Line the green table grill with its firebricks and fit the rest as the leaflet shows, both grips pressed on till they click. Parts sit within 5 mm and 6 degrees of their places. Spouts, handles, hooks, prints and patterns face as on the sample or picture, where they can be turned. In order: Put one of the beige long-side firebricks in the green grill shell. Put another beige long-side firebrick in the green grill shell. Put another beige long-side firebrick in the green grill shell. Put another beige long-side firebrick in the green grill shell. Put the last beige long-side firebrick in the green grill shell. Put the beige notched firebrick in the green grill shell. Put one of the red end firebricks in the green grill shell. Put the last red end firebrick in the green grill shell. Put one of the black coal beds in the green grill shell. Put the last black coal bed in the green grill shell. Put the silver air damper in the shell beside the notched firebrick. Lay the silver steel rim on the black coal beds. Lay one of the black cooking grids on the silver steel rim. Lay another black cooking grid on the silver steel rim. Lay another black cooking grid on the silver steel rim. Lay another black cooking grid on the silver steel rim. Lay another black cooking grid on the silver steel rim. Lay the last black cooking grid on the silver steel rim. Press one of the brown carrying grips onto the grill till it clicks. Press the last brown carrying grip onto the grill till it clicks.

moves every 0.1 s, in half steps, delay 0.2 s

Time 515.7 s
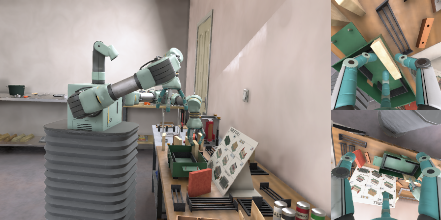C507 R508538593499600500516500599142t500418647i571541647m429541647e495496526 L547596666505600500600495507047t500531646i527484646m472484647e496536717

L483434605518496505500
L478452629522494507500
L477472641522494507500
L477484647524492507500
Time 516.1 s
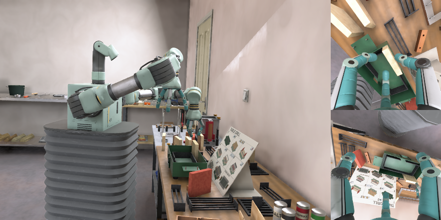C507 R508538593499600500516500599142t500418647i571541647m429541647e495496526 L546585677503600507600496508048t500531646i527484646m472484647e492529720

L477496643524494507500
L479506633522494507500
L481516605518496505500
L486524577514496503500
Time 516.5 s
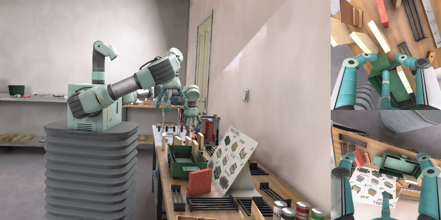C507 R508538593499600500516500599142t500418647i571541647m429541647e495496526 L543583700499598519599499512048t500531646i527484646m472484647e484526726

L490518543
L495512520
hold
hold
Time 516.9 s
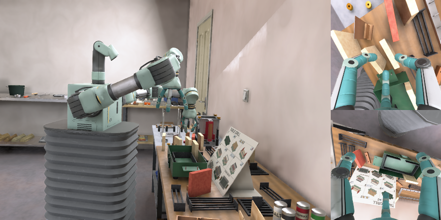C507 R508538593499600500516500599142t500418647i571541647m429541647e495496526 L541586713497597525599500513047t500531646i527484646m472484647e480527729

hold
hold
L498514498
L498532496
L498550496
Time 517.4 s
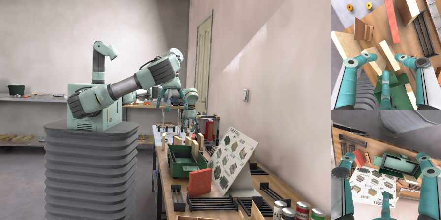C507 R508538593499600500516500599142t500418647i571541647m429541647e495496526 L541587713497597526599500514047t500531646i527484646m472484647e479527730

L498558496
L498558498
L496556498
L496546498
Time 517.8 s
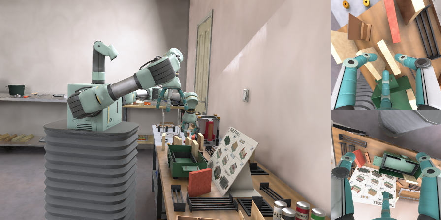C507 R508538593499600500516500599142t500418647i571541647m429541647e495496526 L541595713497596526599500513047t500531646i527484646m472484647e480530729

L496538498
L498522498
hold
hold
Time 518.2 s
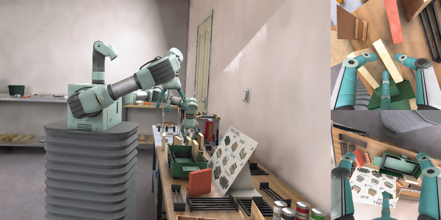C507 R508538593499600500516500599142t500418647i571541647m429541647e495496526 L541602713496596526599500514047t500531646i527484646m472484647e480533729

Lt500497500i497501500m504502500
Lt500489500i491505500m510506500
Lt500489500i491505500m510506500
Lt500489500i491506500m511507500
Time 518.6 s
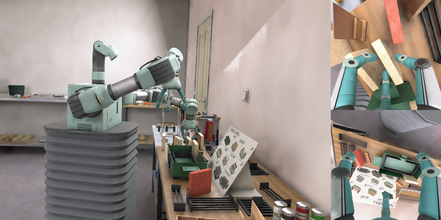C507 R508538593499600500516500599142t500418647i571541647m429541647e495496526 L541603713497597526599500513044t500530646i526485646m474485647e480534729

Lt500500499i495503500m502501499
Lt500491496i490506495m511507494
Lt500482490i480513487m520514486
Lt500474486i475516481m526517480
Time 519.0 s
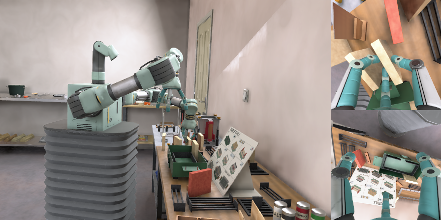C507 R508538593499600500516500599142t500418647i571541647m429541647e495496526 L541603713497597526599500513027t500523647i518489647m483489647e480534729

L498494498t500475486i482515486m519516485
L498484498t500472484i489516490m513517489
L498472498t500472485i490517491m511518490
L498460498t500474486i491518491m511519490
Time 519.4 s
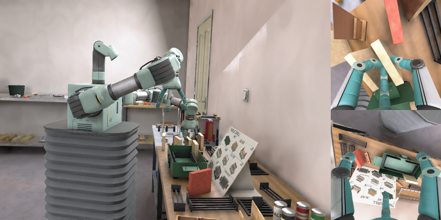C507 R508538593499600500516500599142t500418647i571541647m429541647e495496526 L541604713497597526599500513013t500521646i506490641m494491641e480534729

L498456498
L498462496i491519490m510519489
Li492518490m509520489
hold
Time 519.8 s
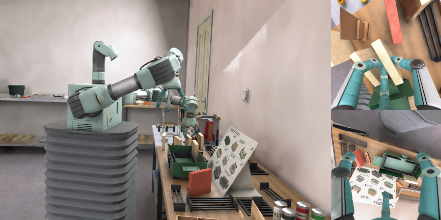C507 R508538593499600500516500599142t500418647i571541647m429541647e495496526 L541599713497597526599500513013t500522646i507491642m494491642e480532729

Lt500473485i493519491m507520490
hold
Lt500474486i484514485m517515484
L496488498
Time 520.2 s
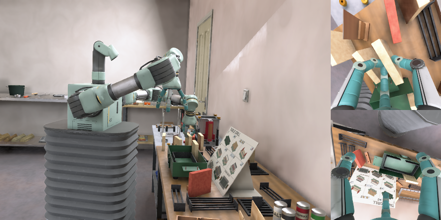C507 R508538593499600500516500599142t500418647i571541647m429541647e495496526 L541597713497597526599500513013t500522646i507492642m494492642e480532729

L496470498
L496442498
L498404498500500500500
L498372496
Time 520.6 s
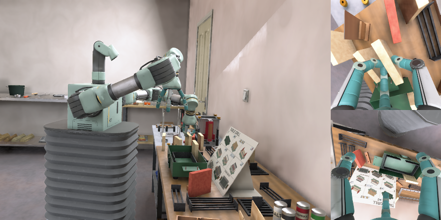C507 R508538593499600500516500599142t500418647i571541647m429541647e495496526 L541596713497597526599500513013t500522646i506491641m495491642e480531729

L489352483500502500500
L476352463
L454386426500504500500
L437430393500504498500
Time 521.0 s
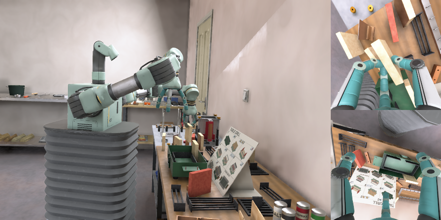C507 R508538593499600500516500599142t500418647i571541647m429541647e495496526 L540578712497597526599500513013t500522646i506491641m495491642e479525729

L421472368500506498500
L415498358500506498500
L411510354500506500500
L411516354500506500500e556500459
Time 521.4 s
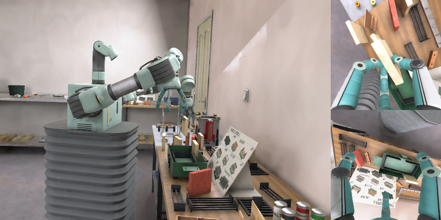C507 R508538593499600500516500599142t500418647i571541647m429541647e495496526 L533567699498597526599499511013t500522646i506491641m495491642e480519728

L413520358500506500500
L417526366500506498500
L433534393
L452540424
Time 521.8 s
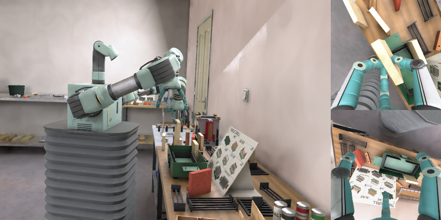C507 R508538593499600500516500599142t500418647i571541647m429541647e495496526 L519570675500596527600498507013t500522646i506491641m495491642e487519723

L472532457
hold
hold
L496498494
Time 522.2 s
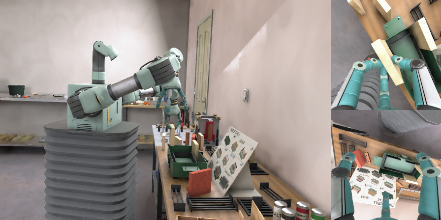C507 R508538593499600500516500599142t500418647i571541647m429541647e495496526 L512576663501596527600497505013t500522646i506491641m495491642e496523716

hold
hold
hold
hold
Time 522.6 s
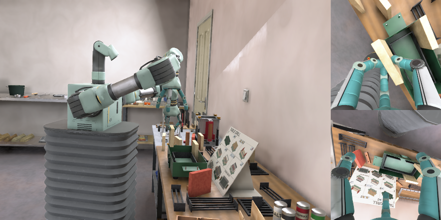C507 R508538593499600500516500599142t500418647i571541647m429541647e495496526 L511577663501597526600498506013t500522646i506491641m495491642e496523715

L498506498500500498500
L498518498500500496500
L496534498
L496544500
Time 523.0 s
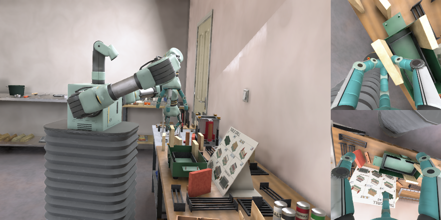C507 R508538593499600500516500599142t500418647i571541647m429541647e495496526 L512577663501597526600497506013t500522646i506491641m495491642e496524715

L494552502
L494554504
L492554502
L494554500
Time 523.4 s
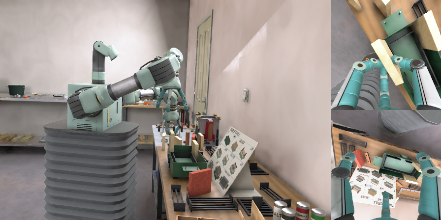C507 R508538593499600500516500599142t500418647i571541647m429541647e495496526 L511585663502597526600496506013t500522646i506491641m495491642e496528716

L494550498
L496546498
L496538498
L496530498
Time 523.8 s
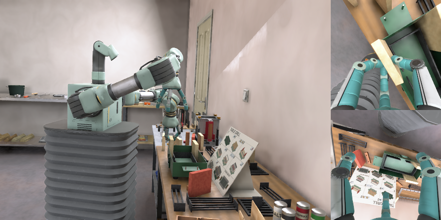C507 R508538593499600500516500599142t500418647i571541647m429541647e495496526 L511594663502597526600496506013t500522646i506491641m495491642e496533717

L496518498
hold
hold
hold
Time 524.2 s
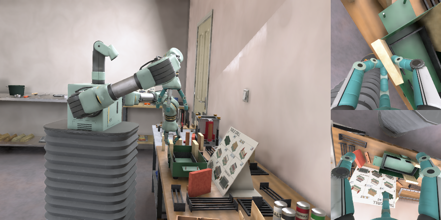C507 R508538593499600500516500599142t500418647i571541647m429541647e495496526 L511599663502597526600496506013t500522646i506491641m495491642e496537717

hold
L498496498
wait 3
L498498498t500478489i486512489m515512488
Lt500490496i494506496m506506496
Lt500501500i501500500m499500500
Lt500502500i502499500m498499500
Lt500503500i503499500m497499500
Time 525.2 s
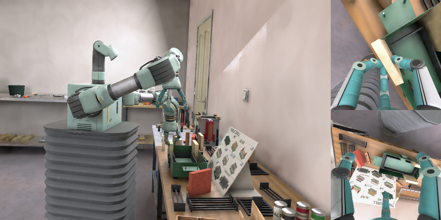C507 R508538593499600500516500599142t500418647i571541647m429541647e495496526 L511599663502597526600496506014t500522646i507491642m495491642e496537716

Lt500503500i504498500m496498500
Lt500509500i514495503m485494503
Lt500507500i515495504m483495504
Lt500504500i513496504m485496504
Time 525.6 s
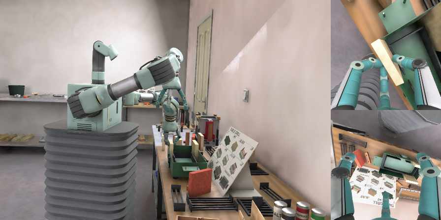C507 R508538593499600500516500599142t500418647i571541647m429541647e495496526 L511599663502597526600496506022t500526646i510489642m491489642e496537716

Li508498502
Lm496499501
Li503500501m498500500
Lm498500500
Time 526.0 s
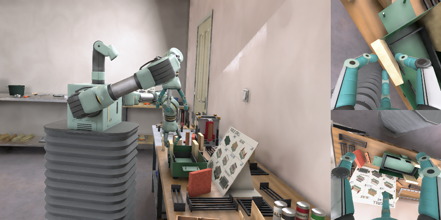C507 R508538593499600500516500599142t500418647i571541647m429541647e495496526 L511599663502597526600496506045t500532647i525484646m475484646e496537716

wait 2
R495504478 L498476498
R490510454 L498452500
R486522419 L504420508
R480530389 L513400521
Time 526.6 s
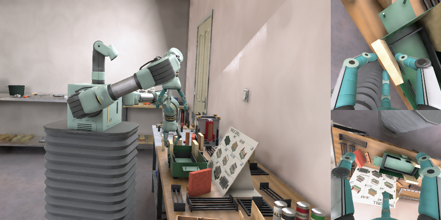C507 R508539592499600500516500599142t500418647i571541647m429541647e495496526 L511598663502597526600496506048t500532647i527484647m473484647e496537716

R479536367 L535400554
R477540357 L556414589500500502500
R477542357 L574444620500498502500
R477540365 L585470636
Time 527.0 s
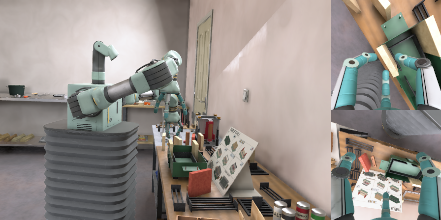C507 R506543575500600500516500599142t500418647i571541647m429541647e492500511 L514584668503597526600496505048t500532647i527484647m473484647e494529719

R480534385 L589494644500498502500
R484524411 L591508646
R487514443 L593516646
R493506470 L593518646502498500500
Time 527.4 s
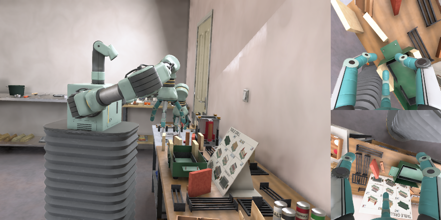C507 R503550555500600500516500599142t500418647i571541647m429541647e483505492 L527580688500597525600498507048t500532647i527484647m473484647e483525727

L593520648
L593520648502498500500
R498498498500500498500 L593520646
L591520644502498500500
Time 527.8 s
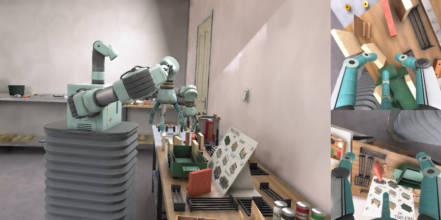C507 R502551550500600500516500599142t500418647i571541647m429541647e479507486 L542583711499597525600499508048t500532647i527484647m473484647e479527729

L585518634
L578516622
L569514605502500500500
L556512585
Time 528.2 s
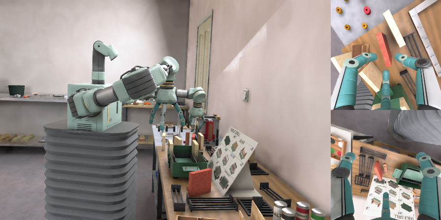C507 R502551550500600500516500599142t500418647i571541647m429541647e478507486 L556586733498597524600500509048t500532647i527484647m473484647e485528726

L539508560
hold
hold
hold
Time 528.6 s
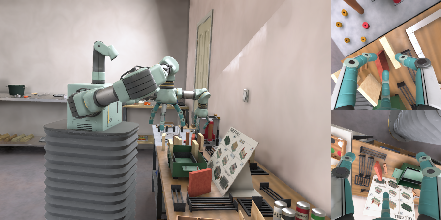C507 R502551550500600500516500599142t500418647i571541647m429541647e478507486 L564588746497597524600500509048t500532647i527484647m473484647e496529716

L498496498502500500500
hold
hold
hold
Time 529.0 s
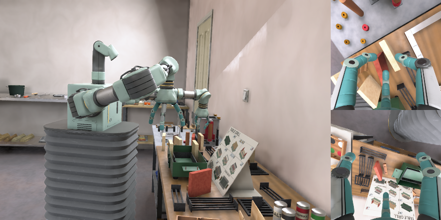C507 R502551550500600500516500599142t500418647i571541647m429541647e478507486 L565588748498597525600500509048t500532647i527484647m473484647e498530714

hold
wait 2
R494496498 L494494496
R494496496
hold
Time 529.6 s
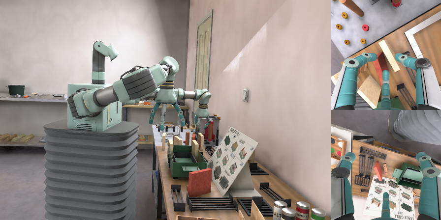C507 R502551550500600500516500599142t500418647i571541647m429541647e478507486 L566588748497597525600500509048t500532647i527484647m473484647e499530714

hold
hold
hold
L496514498
L496532498
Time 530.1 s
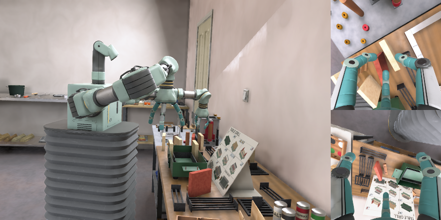C507 R502551550500600500516500599142t500418647i571541647m429541647e478507485 L566588748497597525600500509048t500532647i527484647m473484647e498530714

L496552498
L496562496
L496562496
L496558496
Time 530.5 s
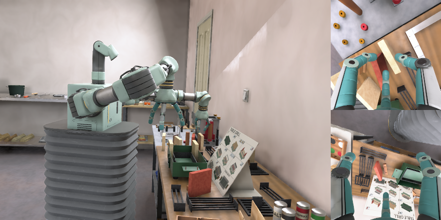C507 R502551550500600500516500599142t500418647i571541647m429541647e478507485 L566594748497597526600500509048t500532647i527484647m473484647e498532714

L496548498
L494538496
L496522496
hold
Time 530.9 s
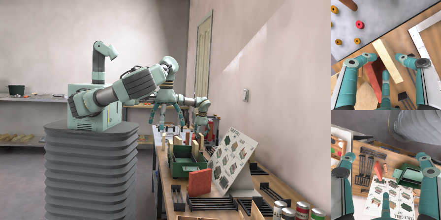C507 R502551550500600500516500599142t500418647i571541647m429541647e478507485 L566603748497597526600500509048t500532647i527484647m473484647e499537713

hold
L496498498t500496500i496502500m503502500
Lt500488500i489506500m510506500
Lt500488500i489506500m510506500
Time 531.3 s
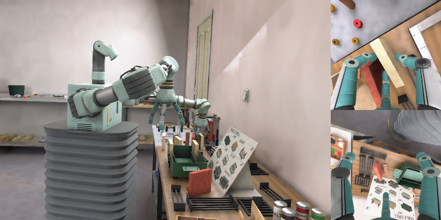C507 R502551550500600500516500599142t500418647i571541647m429541647e478507485 L565605748497597525600500509048t500532647i527484647m473484647e499539713

Lt500488500i489507500m510506500
Lt500498499i497502498m502502499
Lt500490494i487509491m512508492
Lt500480488i477515483m523515484
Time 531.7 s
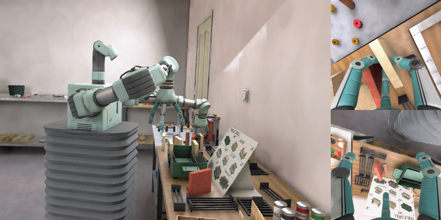C507 R502551550500600500516500599142t500418647i571541647m429541647e478507485 L565606748498597525600500509027t500521648i517489648m482488647e499539713

Lt500475485i475517481m525517481
L496492496t500475486i483516487m517515488
L496482496t500473485i489517490m512516490
L496470496t500474486i490519490m511517490
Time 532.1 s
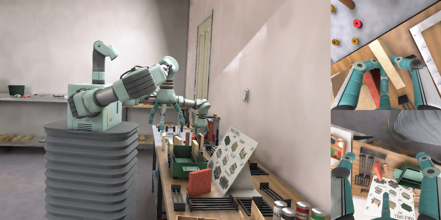C507 R502551550500600500516500599142t500418647i571541647m429541647e478507485 L566606748497597525600500509014t500521646i505490641m493490641e499539713

L496458496m511518490
L496454496
L496462496i492520490m510518490
hold
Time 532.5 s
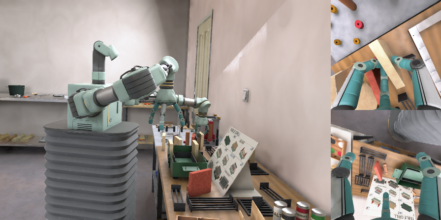C507 R502551550500600500516500599142t500418647i571541647m429541647e478507485 L566603748497597526600500509013t500521646i505491642m493491642e499538714

Lt500473485i493520490m508519490
hold
Li494521491m507519491
hold
L494488496t500472484i495521491m506519491
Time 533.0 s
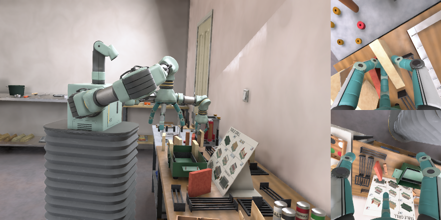C507 R502551550500600500516500599142t500418647i571541647m429541647e478507485 L566599748497597525600500509013t500522646i506491642m493491642e499536714

L494468496
L496442498i497521492m505520492
L496400498
L496368494t500472483i498522492m503520492
